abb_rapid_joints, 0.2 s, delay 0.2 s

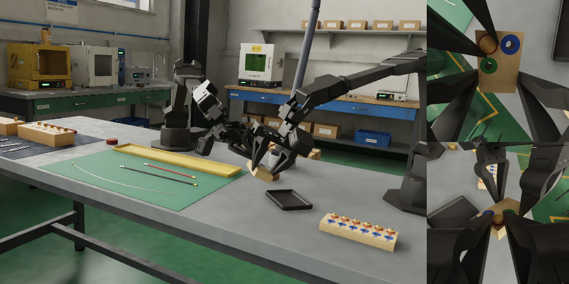R joints 49 43 56 44 45 106, 428 102 957, 4 79 -61, 98 9 18, 14. L joints 36 18 90 12 50 75, 450 139 937, 20 -36 -91, -66 64 -40, 44. Camera 1227 511 1201, -81 -54 -23, -57 82 6
T_ROB_R: MoveAbsJ [48.7,43.1,55.6,44.4,44.9,106.2], vmax, fine, tool0;
T_ROB_R: g_MoveTo 13.8;
T_ROB_L: MoveAbsJ [36.5,17.8,90.1,12.4,50.5,75.1], vmax, fine, tool0;
T_ROB_L: g_MoveTo 44.0;

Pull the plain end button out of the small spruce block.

T_ROB_R: MoveAbsJ [48.7,43.1,55.9,44.3,44.2,106.4], vmax, fine, tool0;
T_ROB_R: g_MoveTo 3.1;
T_ROB_L: MoveAbsJ [36.5,17.9,90.4,12.4,49.9,77.4], vmax, fine, tool0;
T_ROB_L: g_MoveTo 34.0;
